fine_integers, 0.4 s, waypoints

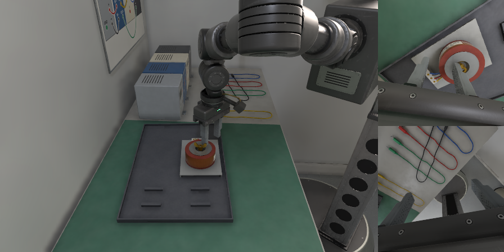R 457 -4 274, 0 0 -100, 0 -100 0, 110. L 265 522 82, 1 1 -100, 4 100 1, 46. Base. Camera -141 1034 565, 58 -59 -56, -73 -69 -3
45749,-440,27366,31411,0,-12,11000,26484,52200,8184,685,31358,129,4577,0,0,0

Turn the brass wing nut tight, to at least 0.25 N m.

45679,-430,27402,31415,-1,5,11000,26076,55094,8236,-1663,31345,27,4580,-1,0,5
